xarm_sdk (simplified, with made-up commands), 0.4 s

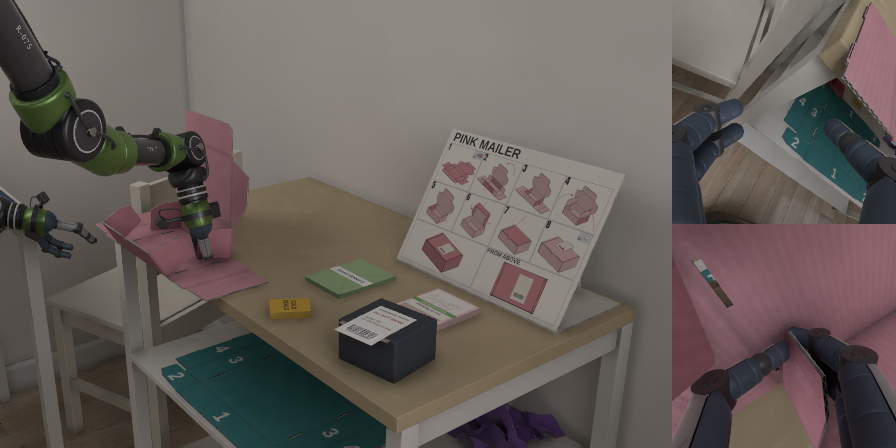R 574 -13 818, 29 26 -92, 35 87 36, 0, tips 0 -3 141, 12 10 146, -12 9 147. L 458 357 761, 76 -6 -65, 34 -81 47, 70, tips 0 44 145, 12 -43 146, -12 -43 146. Base. Camera -294 -1386 1481, 63 70 -35, 74 -67 0
right.set_servo_cartesian([574.0, -12.9, 817.5, 158.7, 9.4, 154.5])
right.set_gripper_position(0)
right.move_thumb(0.0, -2.9, 141.0)
right.move_index(11.5, 9.8, 146.4)
right.move_middle(-11.5, 9.5, 146.7)
left.set_servo_cartesian([458.3, 357.3, 761.2, 143.8, -36.5, 46.1])
left.set_gripper_position(470)
left.move_thumb(0.0, 44.1, 145.4)
left.move_index(11.5, -42.6, 146.4)
left.move_middle(-11.5, -42.8, 146.3)
base.move(0.0, 0.0, 0.0)

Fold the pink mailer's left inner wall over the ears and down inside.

right.set_servo_cartesian([572.0, -12.8, 801.1, 159.7, 9.0, 154.8])
right.set_gripper_position(3)
right.move_thumb(0.0, 8.4, 136.2)
right.move_index(11.5, -8.9, 139.0)
right.move_middle(-11.5, -6.1, 140.2)
left.set_servo_cartesian([463.3, 358.1, 750.9, 143.5, -34.0, 46.6])
left.set_gripper_position(474)
left.move_thumb(0.0, 44.6, 145.9)
left.move_index(11.5, -42.9, 146.4)
left.move_middle(-11.5, -43.2, 146.3)
base.move(0.2, 0.0, 0.0)
